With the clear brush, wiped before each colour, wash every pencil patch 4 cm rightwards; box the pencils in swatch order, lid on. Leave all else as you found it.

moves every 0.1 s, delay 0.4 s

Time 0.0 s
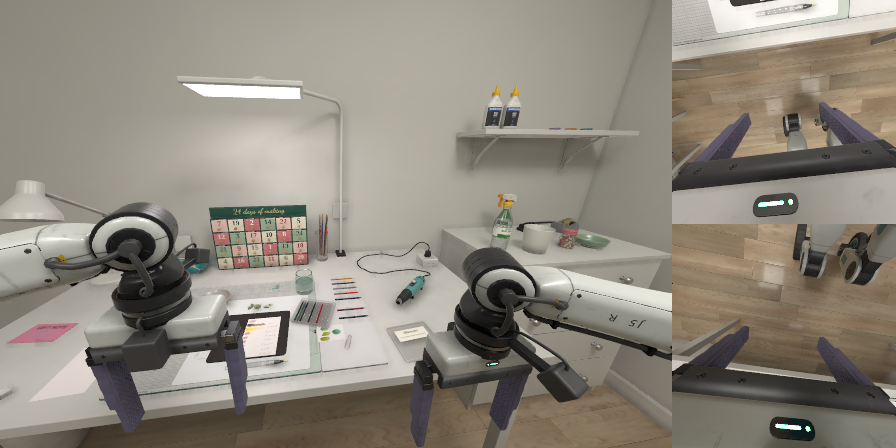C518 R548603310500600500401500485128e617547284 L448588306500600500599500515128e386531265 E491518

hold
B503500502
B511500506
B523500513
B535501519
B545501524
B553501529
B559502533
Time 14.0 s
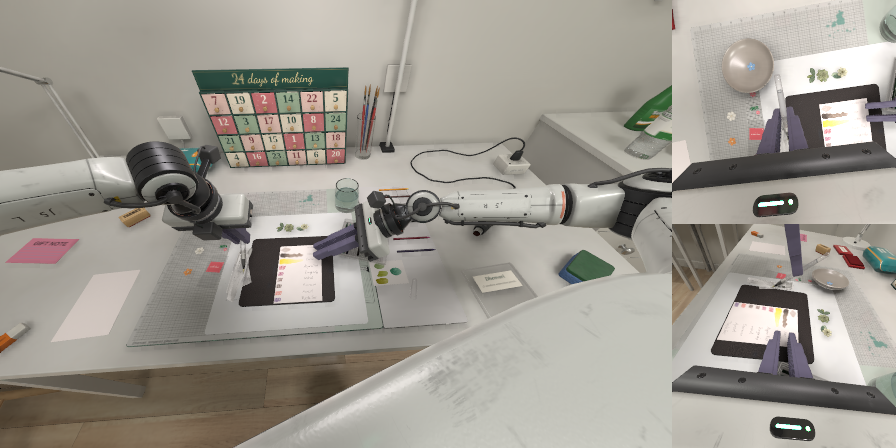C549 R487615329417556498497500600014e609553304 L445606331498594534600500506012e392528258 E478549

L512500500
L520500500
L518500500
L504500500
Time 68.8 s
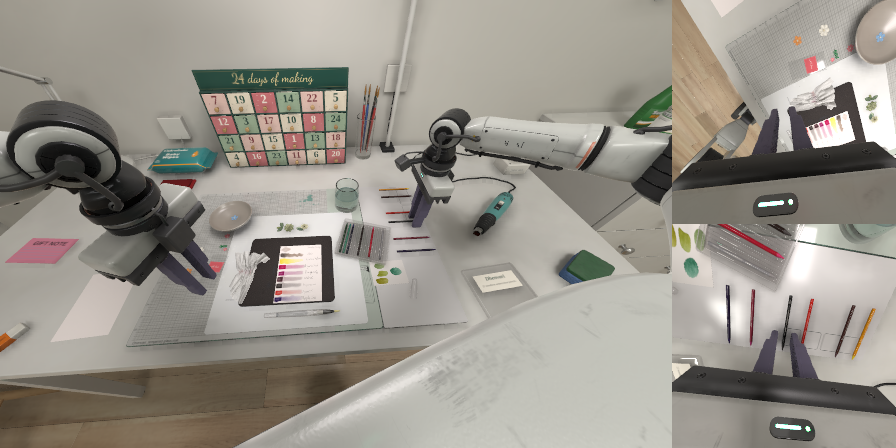C549 R555619357501600500493500600023e610540307 L441594297500600500523500597020e383529248 E478549

hold
R500499500
R499493500500499500500
R498485499500497500500
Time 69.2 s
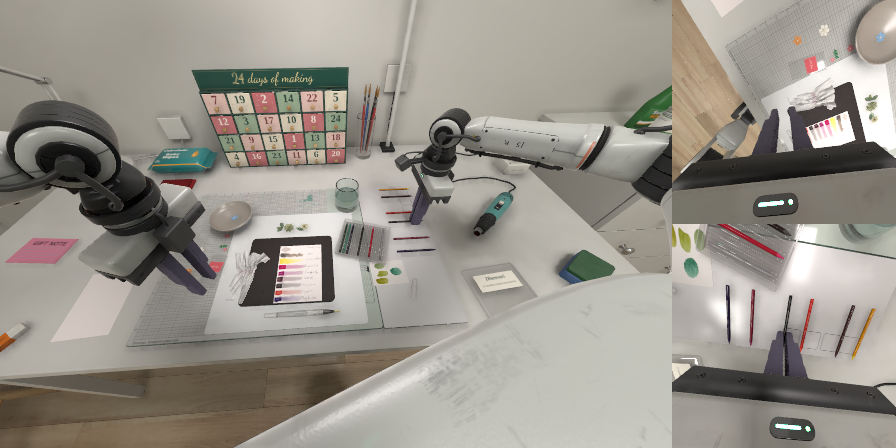C549 R555619357501600500493500600004e610540307 L441594297500600500523500597020e383529248 E478549

R494482497500492500500
R490483494500486499500
R487489493500482498500
R486495493500480499500
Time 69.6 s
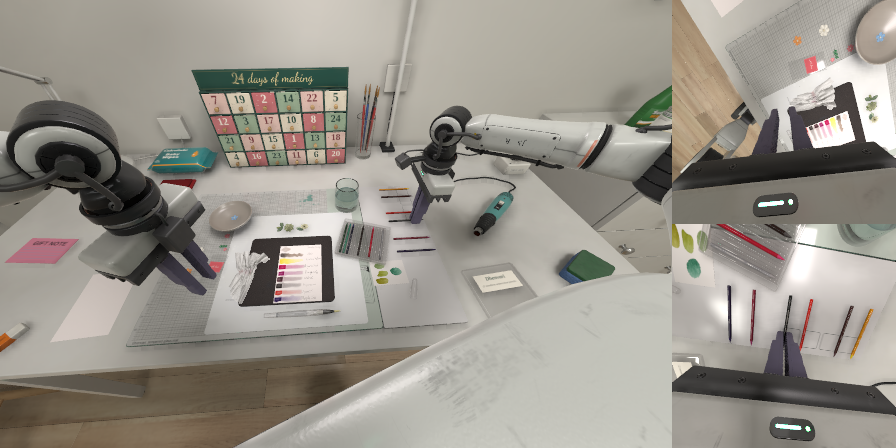C549 R555618357501600500493500600004e610539307 L441594297500600500523500597020e383529248 E478549

R486499492500480499500
R486500492500481499500
R485501492500481499500
R485501493501481499500
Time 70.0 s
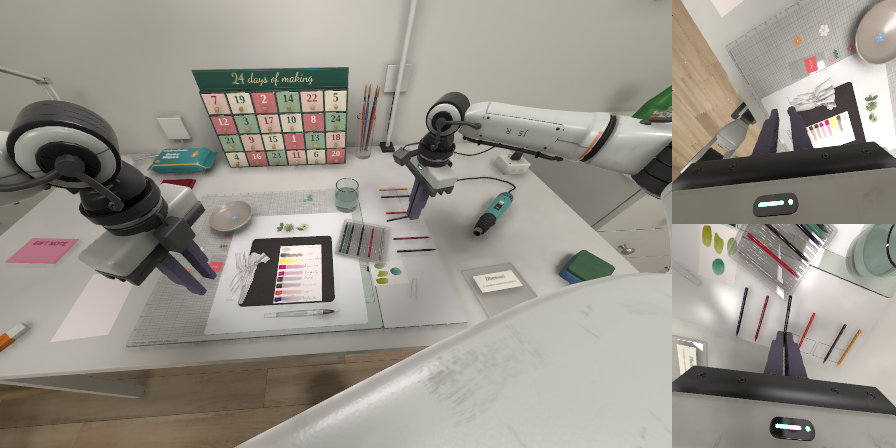C549 R551611355502600501471500596004e609538308 L441594297500600500523500597020e383529248 E478549

R486501493501481499500
R486500493501481499500
R486500492501481499500
R485501493501480499500
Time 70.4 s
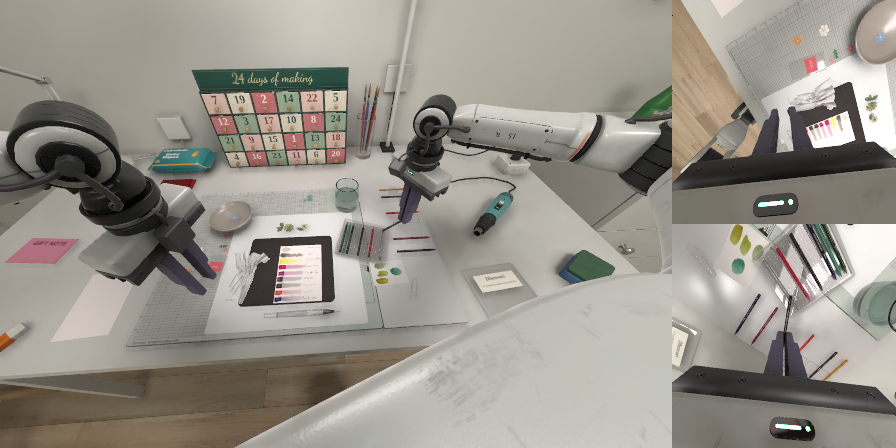C549 R544611351503600502444500583004e606538310 L441594297500600500523500597020e383529248 E478549

R485501493501480500500
R486501493501481500500
R486500492501481500500
R486500493501481499500e493496505
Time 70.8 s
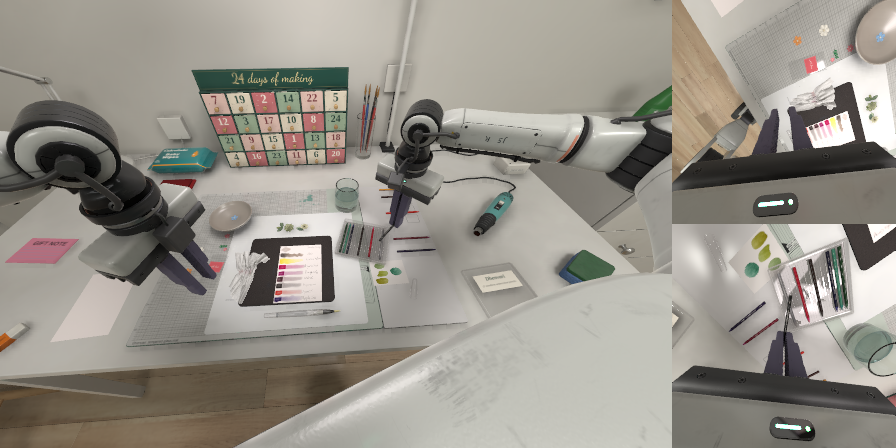C549 R538611348504600505422500563004e603539312 L441594297500600500523500597020e383529248 E478549

R487500494501484499500
R489500495501487500500
R494501497500492500500
hold
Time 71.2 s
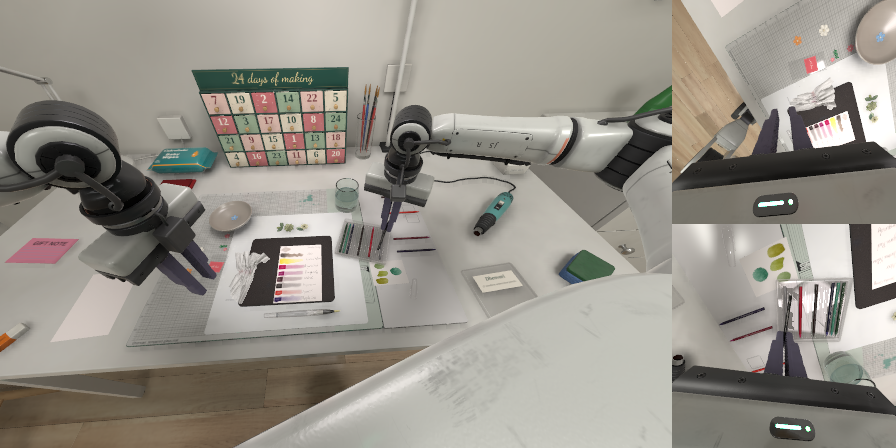C549 R533611345503600507409500541004e601539314 L441594297500600500523500597020e383529248 E478549

hold
hold
hold
hold
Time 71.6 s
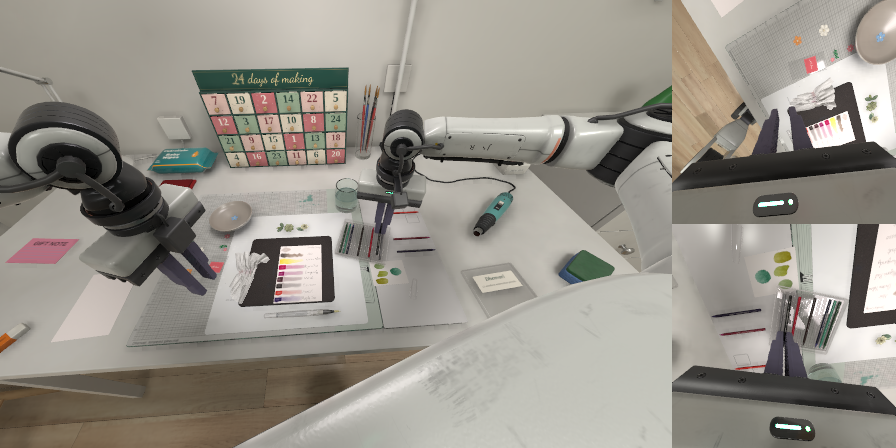C549 R528612343502600509402500522004e598538315 L441594297500600500523500597020e383529248 E478549

hold
R501505499
R501511499500501500500
R500512499
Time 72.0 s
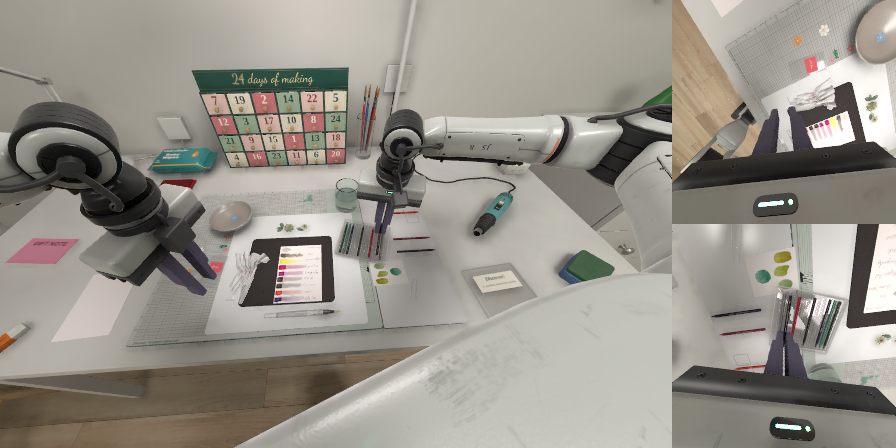C549 R528612343502600509402500522004e598538315 L441594297500600500523500597020e383529248 E478549

R500510500500500500510
R500506500500500500508
hold
hold
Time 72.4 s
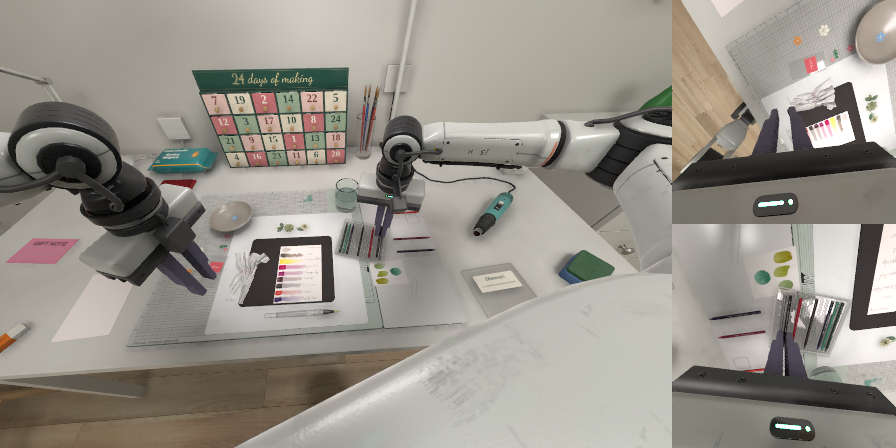C549 R529614343502600509403500523004e598539315 L441594297500600500523500597020e383529248 E478549

hold
hold
R500499500
R500494500
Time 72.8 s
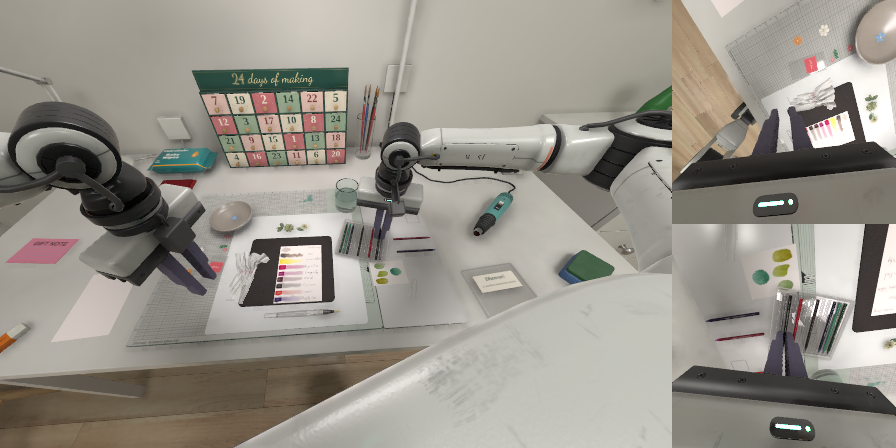C549 R528617343502600509403500523013e598540315 L441594297500600500523500597020e383529248 E478549

R501488502500501500500
R505487509499507500500
R509490517499512500503
R511495521499516501500
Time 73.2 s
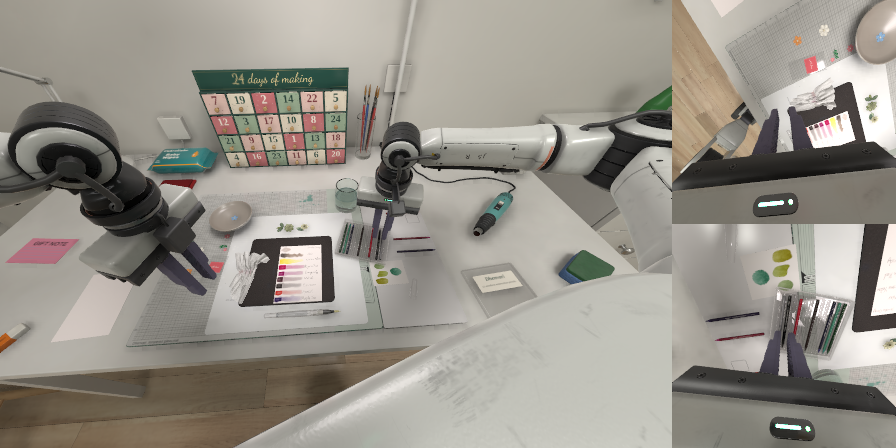C549 R528617343502600508403500523012e598540315 L441594297500600500523500597020e383529248 E478549

R513498523499518501500
R513500524499518500500
R512501524499518500500
R512501524500518501500
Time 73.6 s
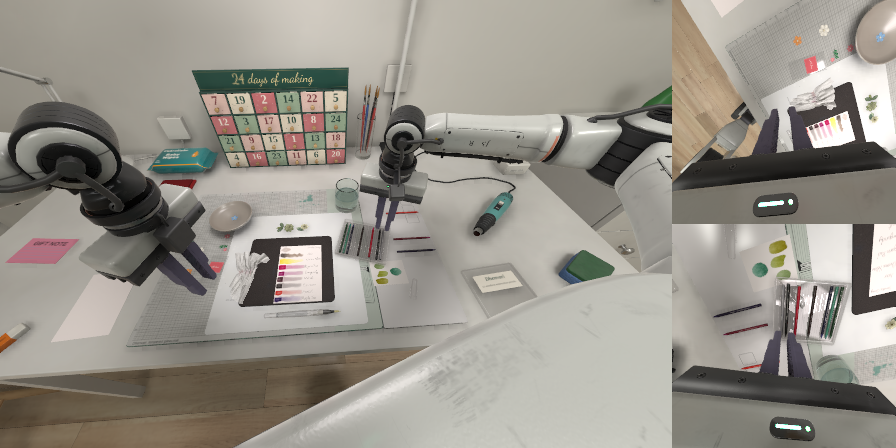C549 R531612348503600507406500535012e599539315 L441594297500600500523500597020e383529248 E478549

R512500524500518501503
R512500524500518501500
R512501524499518501500
R512501524500518501500
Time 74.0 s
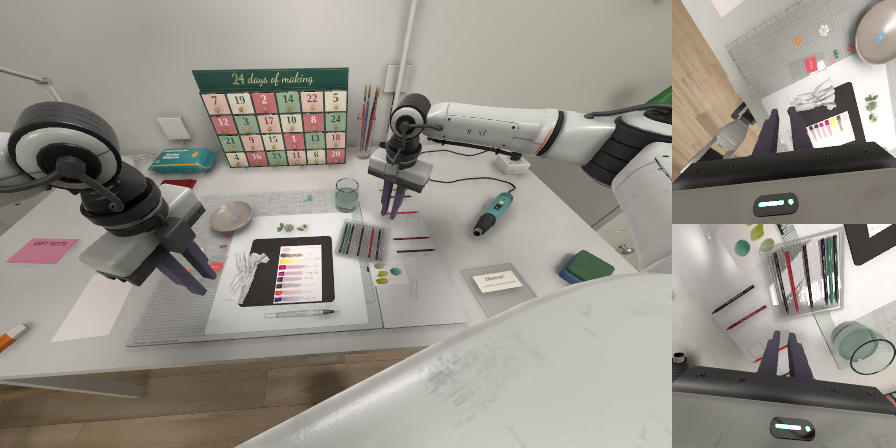C549 R537612358504600504419501559015e598539316 L441594297500600500523500597020e383529248 E478549

R512500524500517500500
R512500524500517500500
R512500524500518501504
R512501524500518501500
